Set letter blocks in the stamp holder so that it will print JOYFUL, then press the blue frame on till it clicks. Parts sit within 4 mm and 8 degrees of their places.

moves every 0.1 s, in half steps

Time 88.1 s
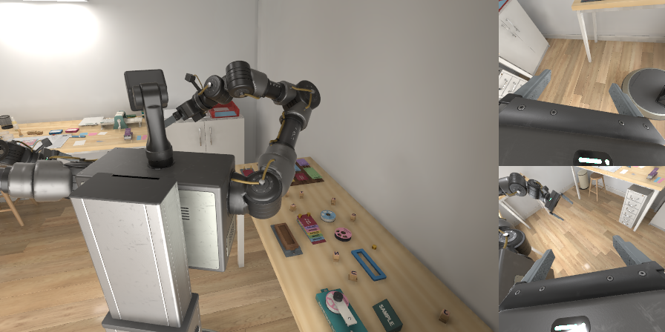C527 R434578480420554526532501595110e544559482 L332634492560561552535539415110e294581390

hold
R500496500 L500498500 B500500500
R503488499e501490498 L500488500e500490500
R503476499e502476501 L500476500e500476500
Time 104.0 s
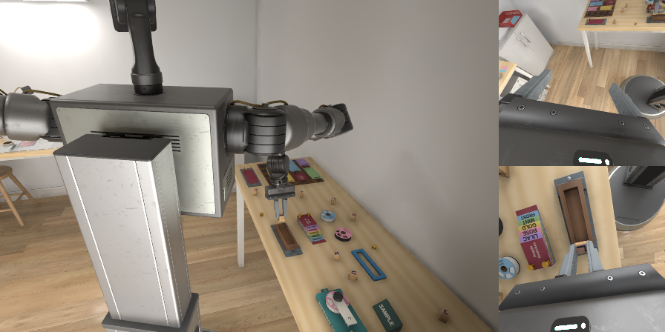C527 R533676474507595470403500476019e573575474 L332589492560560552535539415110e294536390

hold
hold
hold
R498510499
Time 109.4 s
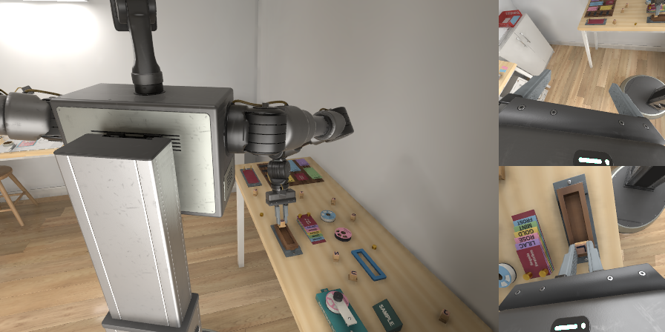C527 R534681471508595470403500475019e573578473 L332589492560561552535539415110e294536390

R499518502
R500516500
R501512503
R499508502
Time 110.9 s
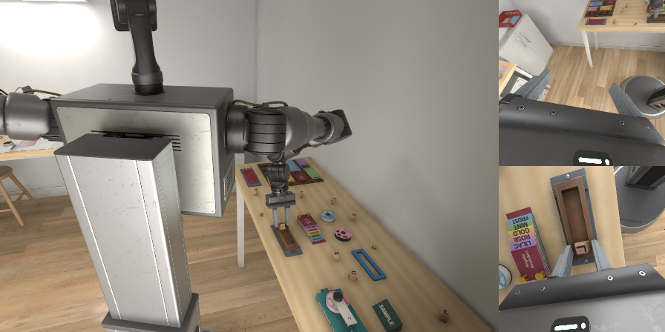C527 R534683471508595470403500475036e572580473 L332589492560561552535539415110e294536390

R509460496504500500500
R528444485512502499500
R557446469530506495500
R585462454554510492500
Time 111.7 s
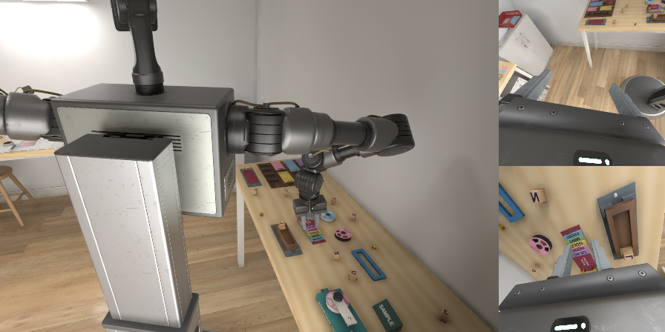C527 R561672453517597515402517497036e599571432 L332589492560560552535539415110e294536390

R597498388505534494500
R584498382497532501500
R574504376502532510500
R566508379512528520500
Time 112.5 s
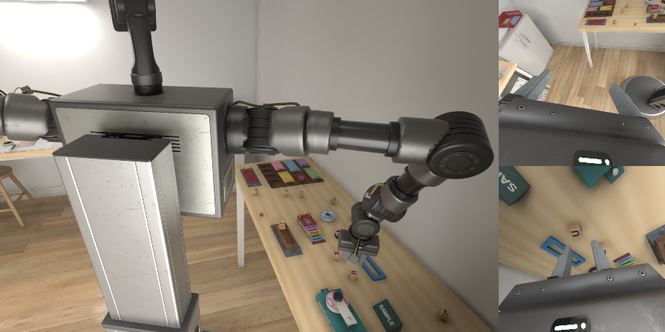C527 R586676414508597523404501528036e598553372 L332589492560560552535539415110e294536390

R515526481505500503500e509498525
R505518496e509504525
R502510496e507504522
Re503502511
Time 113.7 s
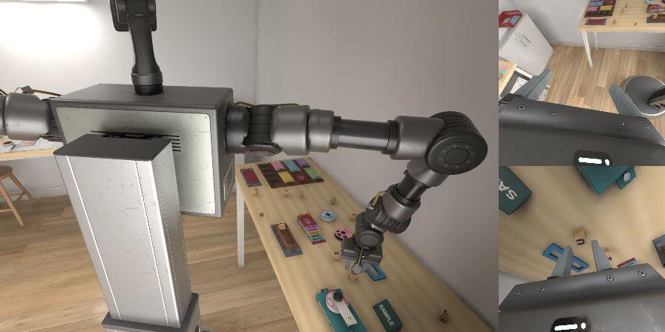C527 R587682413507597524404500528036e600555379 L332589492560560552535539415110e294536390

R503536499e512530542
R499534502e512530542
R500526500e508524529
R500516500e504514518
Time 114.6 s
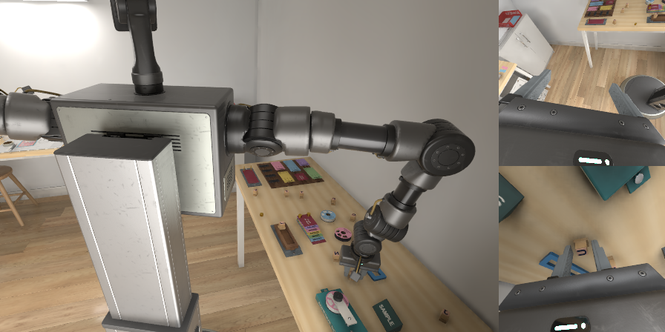C527 R587688413507597524404500528036e603561387 L332589492560561552535539415110e294536390

hold
hold
hold
hold
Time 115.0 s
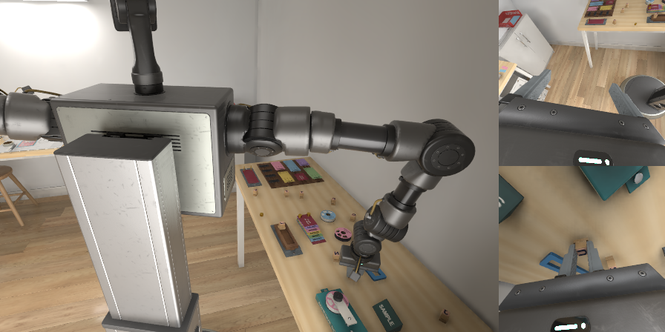C527 R587688413507597524404500528019e603561387 L332589492560561552535539415110e294536390

hold
R500498500
R500486500
R499470502e497472485 Le500500500
R495444509497498496500
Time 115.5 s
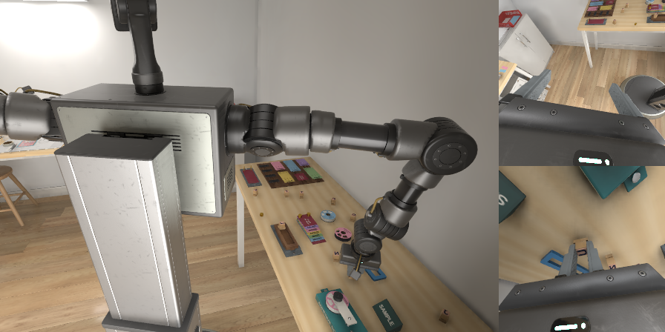C527 R587686413507597524404500529019e602559386 L332589492560561552535539415110e294536390

R485426519492494494500
R472426540486490488500
R460436556479488484500
R453450573478484482500
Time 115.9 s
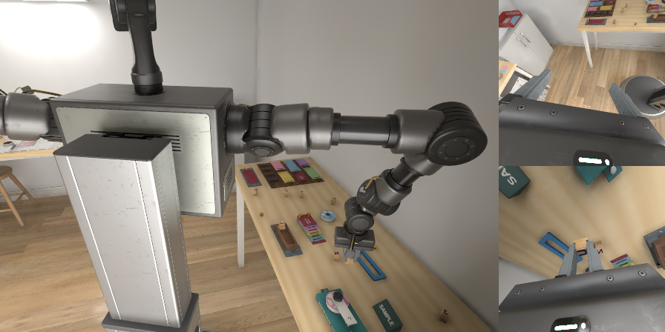C527 R583673419513598517403509523019e601551382 L332589492560560552535539415110e294536390

R443466592482478484500
R433482607488474489500
R425492617493470496500
R416496618499470502500
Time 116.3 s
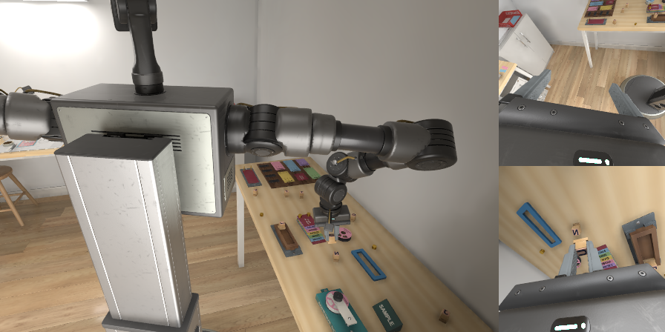C527 R571668437518598511402517506019e604567401 L332589492560561552535539415110e294536390

R404500615504468509500e487576629
R395502605510468516500e481552605
R390502589513468523500e484536570
R390506573514470525500e483538545
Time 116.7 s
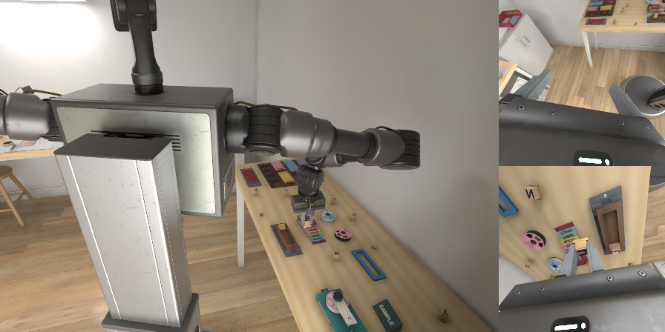C527 R552668458507598518401509486019e601579421 L332589492560561552535539415110e294536390

R402516555512478520500
R423528539509486514500
R451536524505494507500
R476534512
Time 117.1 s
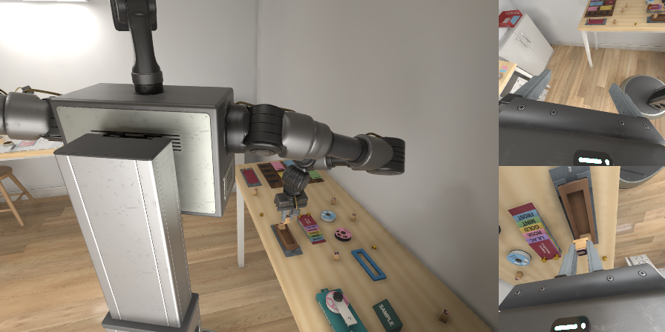C527 R537672466495597524403501476019e597587428 L332589492560561552535539415110e294536390

R491522504
R498512499
hold
hold
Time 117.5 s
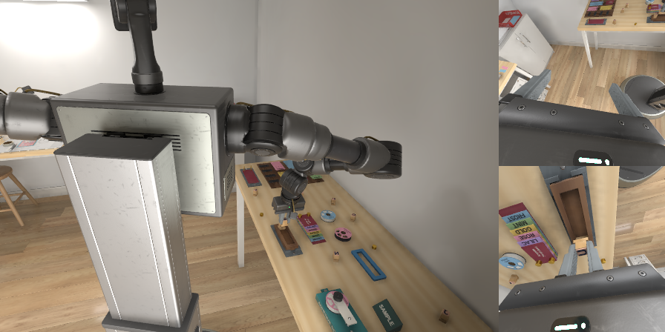C527 R535675466494597524403500476019e596589428 L332589492560561552535539415110e294536390

hold
R499512502
R499526502
R499534502
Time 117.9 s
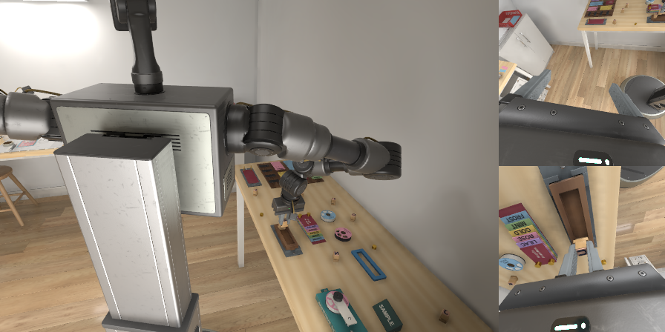C527 R535677467494597524403500476019e596590428 L332589492560561552535539415110e294536390

R500534500
R499528502
R499524502
R499516502
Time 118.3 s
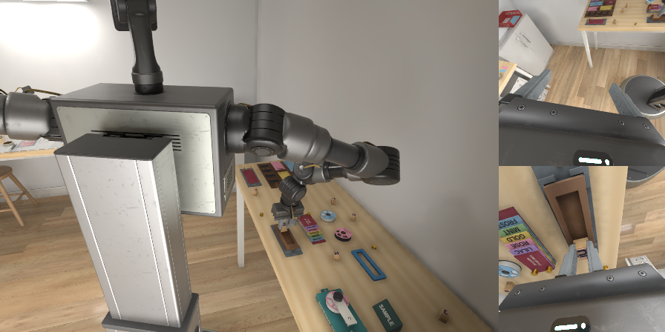C527 R535684467494597524403500476019e595594427 L332589492560561552535539415110e294536390

R499510502
hold
hold
hold
hold
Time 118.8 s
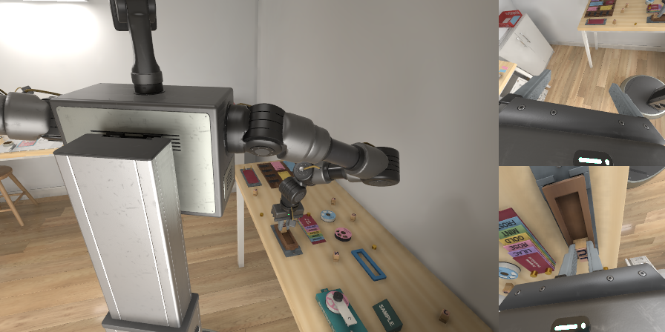C527 R535684467494597524403500476019e595594426 L332589492560560552535539415110e294536390

R499506502500502500517
hold
hold
hold
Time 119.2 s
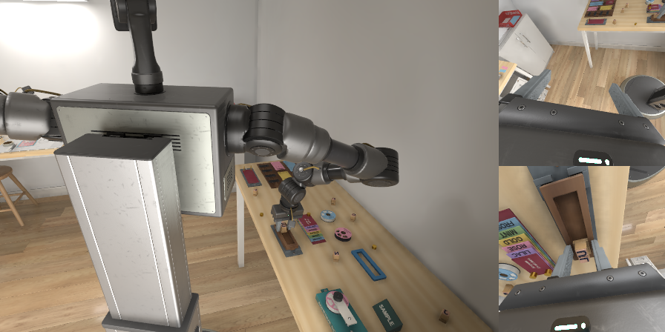C527 R535685467494597524403500476036e594594427 L332589492560561552535539415110e294536390

R500492500
R500480500
R496464512500498500500
R491450529500496500500
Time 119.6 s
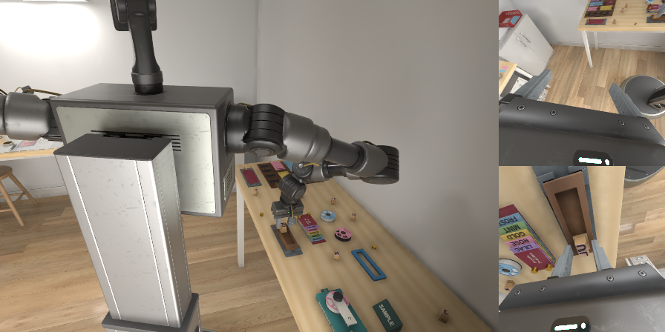C527 R534679469494597524403500475036e595592430 L332589492560561552535539415110e294536390

R480448560501488494500
R468458592501476485500e452494626
R457472617502462474500e427488665
R454484632507452470500e416470666
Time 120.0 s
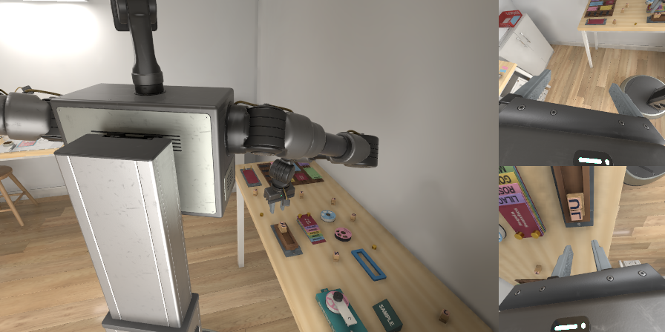C527 R529673485500597525409511459036e588591448 L332589492560561552535539415110e294536390

R455492634509446471500e420474632
R456496632509444478500e434484592
R456498628506444489500e449494559
R456502631500442500500e461494545
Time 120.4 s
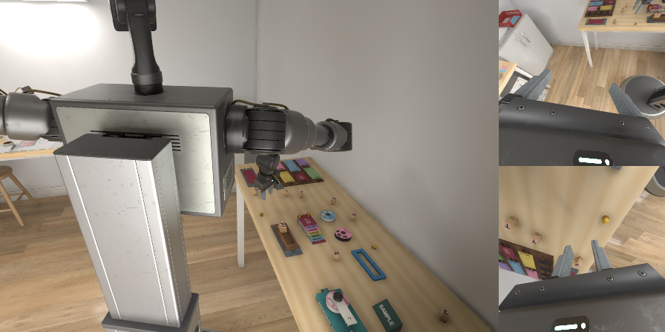C527 R520672511502595530432523431036e575587468 L332589492560561552535539415110e294536390

R457506624490442515500e468492535
R458512618484444530500
R463512605483454536500
R469518590487468534500
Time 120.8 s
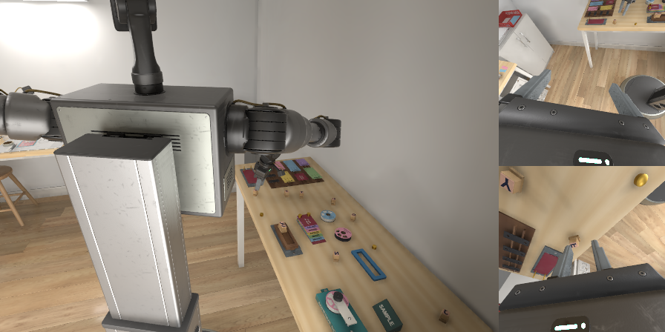C527 R512674532477596517457506410036e567586475 L332589492560561552535539415110e294536390

R477522565492482523500
R486526540498492512500
R494522520500496504500
R498516508
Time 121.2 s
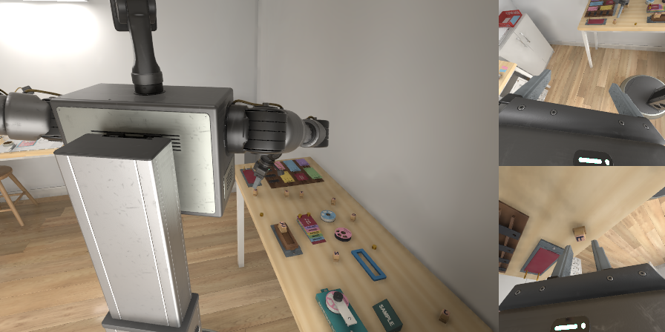C527 R510679540468594513462500407036e559589480 L332589492560561552535539415110e294536390

hold
hold
R502500501
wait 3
R500510500
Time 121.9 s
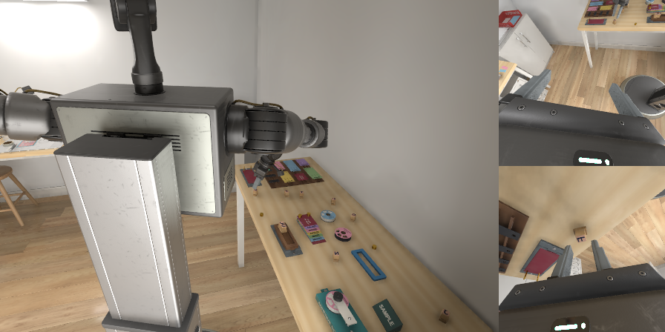C527 R510679540468594513462500407036e558590481 L332589492560561552535539415110e294536390

R500520500
R500534500
R499536502
R499534502
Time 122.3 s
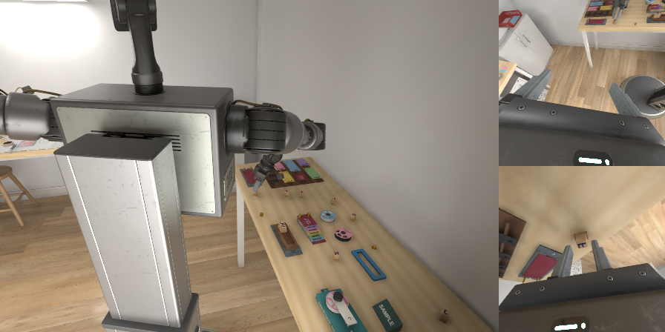C527 R510684540468594513462500407036e556592481 L332589492560561552535539415110e294536390

R500526500
R501516498
R501510498
hold
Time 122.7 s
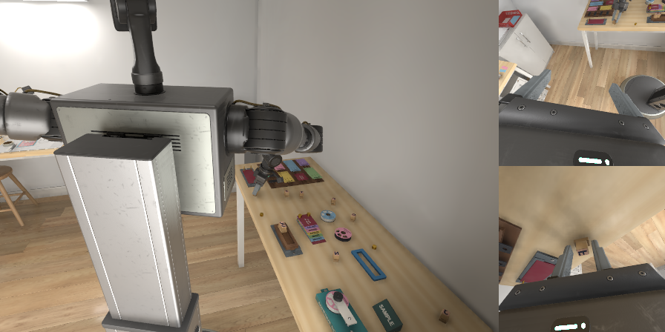C527 R510688540468594513462500407036e554594481 L332589492560561552535539415110e294536390

hold
hold
R497500501500500500464
hold
R500500500
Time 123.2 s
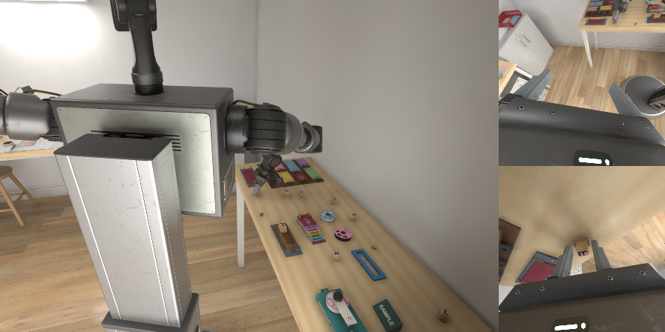C527 R509688540468594513462500407031e554595481 L332589492560561552535539415110e294536390

hold
hold
hold
R500496500
R500484500
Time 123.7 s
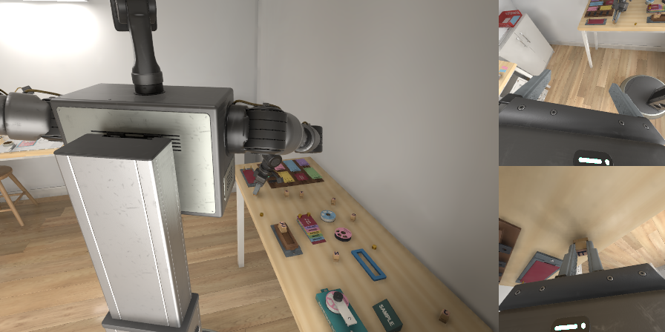C527 R510688540468594513462500407019e554595481 L332589492560561552535539415110e294536390

R501468498501502498500
R506444485503506495500
R510426467505514487500
R521422439513526475500
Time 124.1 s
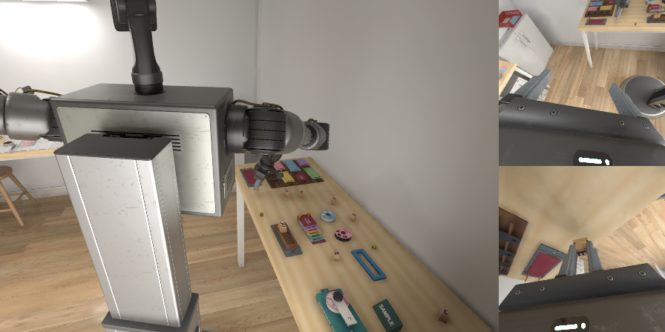C527 R510679538473595516458503409019e560590479 L332589492560561552535539415110e294536390

R529430409519538465500
R540448385518548466500
R544464372512554477500e541484469
R549484363505556491500e539474473
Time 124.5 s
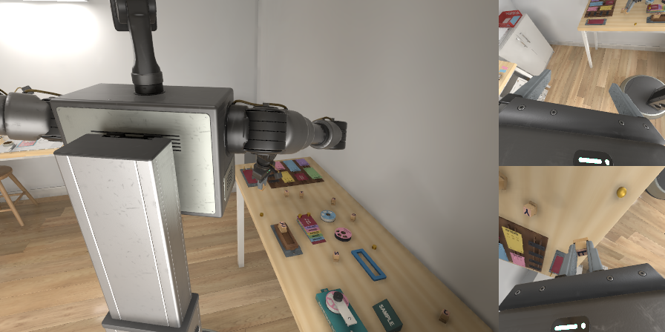C527 R517668518498595531437523426019e572586471 L332589492560560552535539415110e294536390

R549496359498554504500e543462470
R551502355493554514500e553462455
R552504353492552520500e568476427
R551508355492550528500e586502378
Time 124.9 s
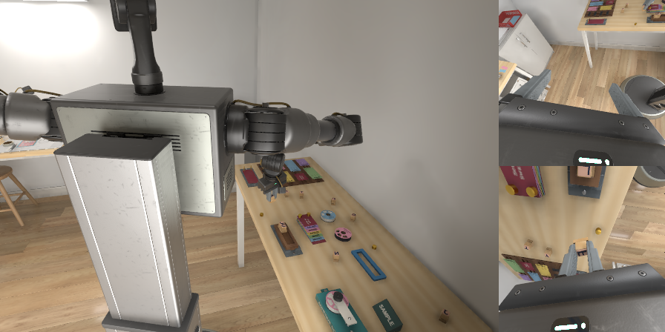C527 R526667492503596529414517452019e582580463 L332589492560560552535539415110e294536390

R546514359497544532500
R542520377503534529500
R535522399509524521500
R525526430511512510500
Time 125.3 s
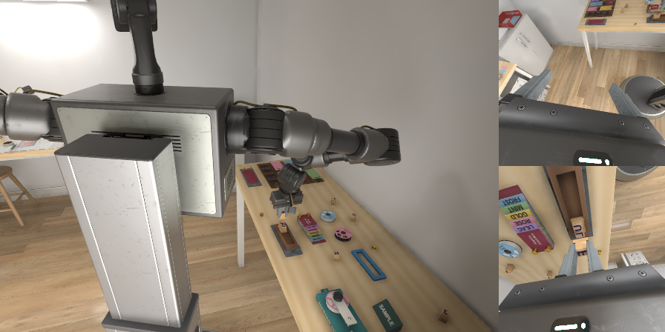C527 R534671468493595530404501474019e597582432 L332589492560560552535539415110e294536390

R516528456507506504500
R507524481
R504516493
R501508498
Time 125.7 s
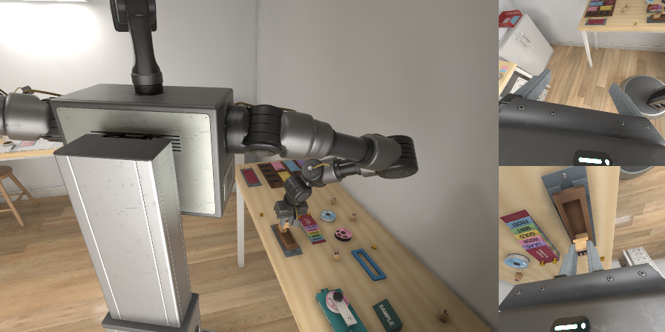C527 R536675462492594533403500476019e600583420 L332589492560561552535539415110e294536390

hold
hold
hold
hold
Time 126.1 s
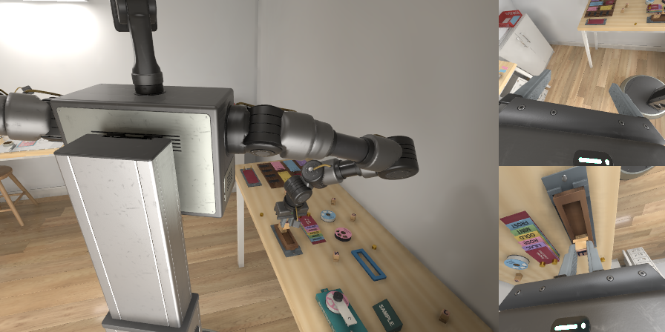C527 R536675462492594533403500476019e600583420 L332589492560561552535539415110e294536390

R499512502
R501526503
R502534501
R500532500
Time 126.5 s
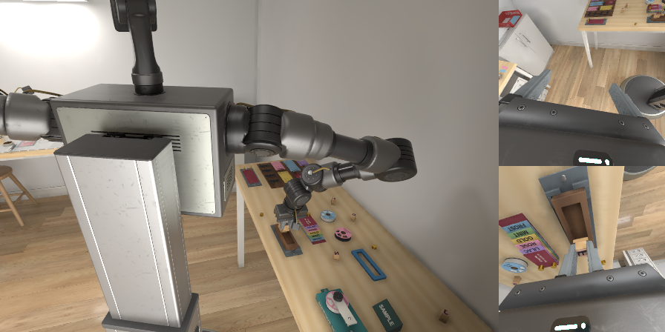C527 R536680462492594533403500476019e599586420 L332589492560561552535539415110e294536390

R500526500
R499522502
R499516502
R498510504
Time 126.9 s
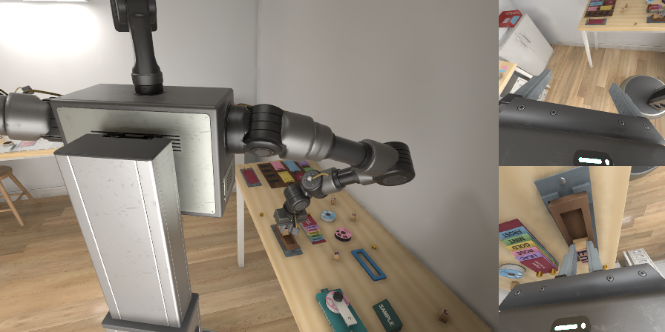C527 R536684463492594533403500476019e598588420 L332589492560561552535539415110e294536390

hold
hold
hold
R499502502500500500517
hold
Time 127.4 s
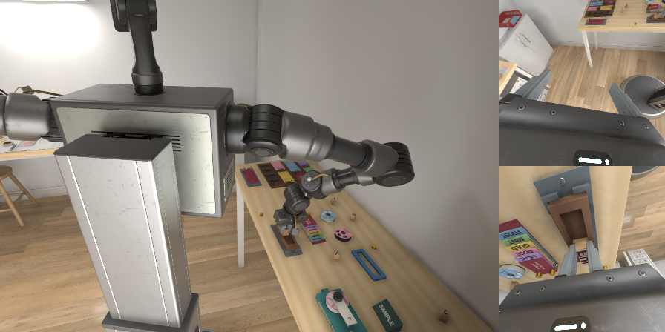C527 R536684463492594533403500476019e598588420 L332589492560561552535539415110e294536390

hold
hold
hold
hold
R500498500
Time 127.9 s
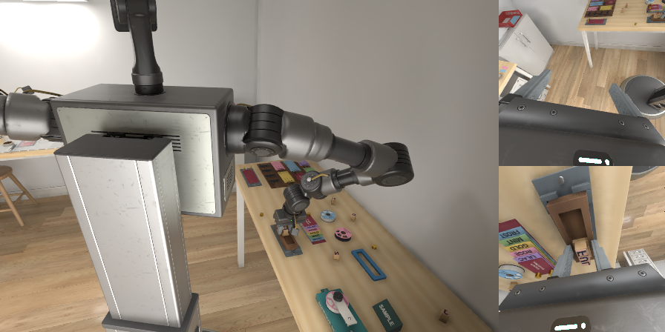C527 R536684463492594533403500476036e598589420 L332589492560561552535539415110e294536390

R502486501
R502470505500498500500
R504452527498494495500
R505446555495486488500
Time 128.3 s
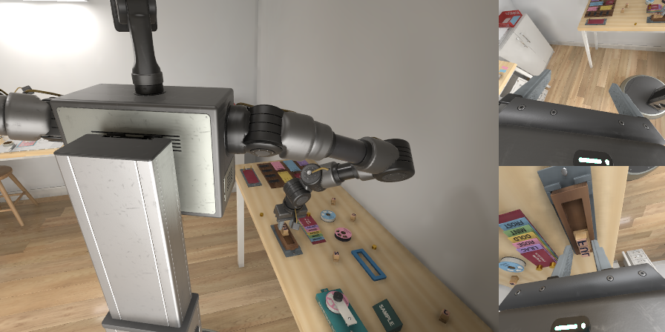C527 R537678466493594533404502474036e599586421 L332589492560560552535539415110e294536390

R513454588491468470500e467482636
R520468612487448455500e444482672
R524480627489430451500
R526488631494420456500
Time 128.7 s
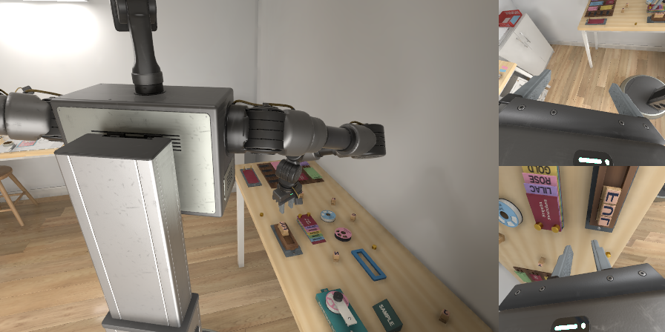C527 R540672486507596527422522442036e591583447 L332589493560561552535539415110e294536390

R524494630496414464500
R525498628498412470500
R524500627491414470500e463484562
R521504624484418467500e444482581
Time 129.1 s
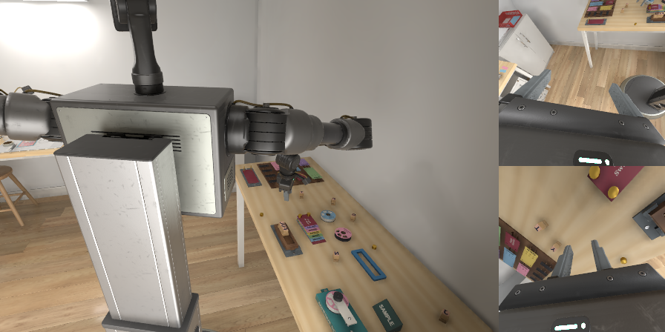C527 R545672510511595528471530409036e585581458 L332589492560561552535539415110e294536390

R518506620471426460500e413480610
R516510608461438457500e385486620
R515512596460452459500e366494617
R513516583466466466500
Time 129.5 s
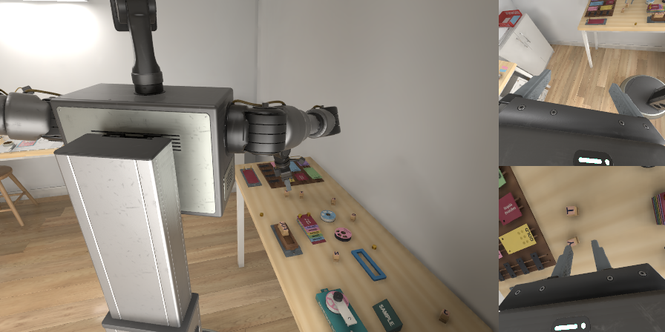C527 R548674530527595512514509401036e566578479 L332589492560561552535539415110e294536390

R511524560477482479500
R507526542488492489500
R506522519
R503514508
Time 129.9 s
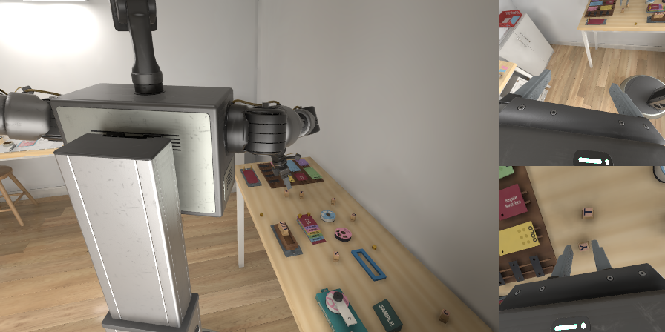C527 R549678538533594506520500402036e550581488 L332589492560561552535539415110e294536390

R502508501
hold
hold
hold
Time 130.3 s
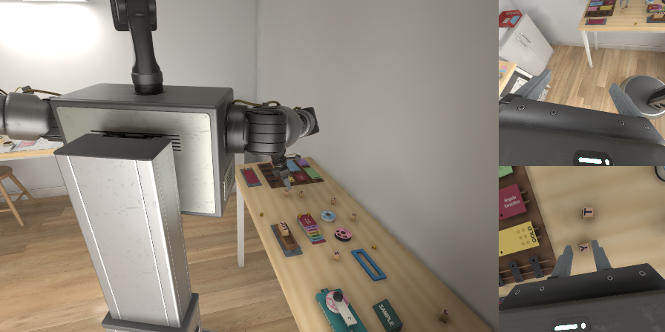C527 R549679538533594507520500402036e549582488 L332589492560561552535539415110e294536390

R501510498
R501520498
R499532497
R500536500
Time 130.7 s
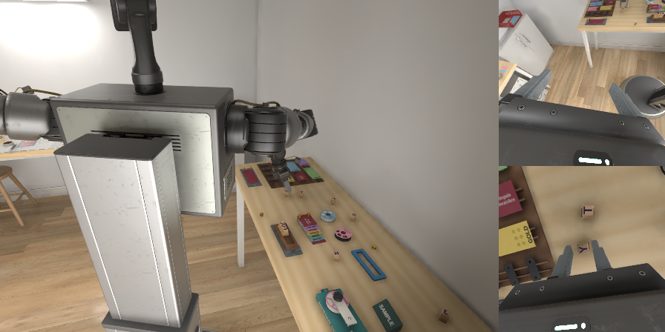C527 R549683538533594507520500402036e548584488 L332589492560561552535539415110e294536390

R500534500
R500526500
R500516500
R498510499
